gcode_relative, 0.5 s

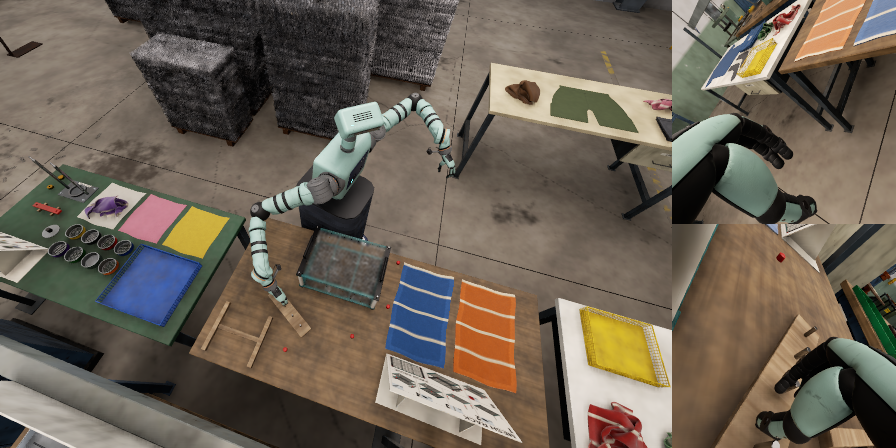R 79 -658 830, 1 0 -100, 94 -34 0, 13, tips 13 20 104, 13 56 105, 5 37 62. L 473 293 1051, 0 0 -100, -96 28 0, 40, tips 13 -13 105, 18 -66 105, 4 -65 105. Base. Camera 462 -874 2125, -25 47 -85, 86 51 2

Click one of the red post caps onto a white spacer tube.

T1 G91 G1 X0.0 Y0.0 Z0.0 A0.0 B0.0 C0.0 S3.7
T1 M100 (thumb) 0.2 5.4 0.1
T1 M100 (index) 0.1 -3.6 0.1
T2 G91 G1 X0.0 Y0.0 Z0.0 A0.0 B0.0 C0.0 S40.5
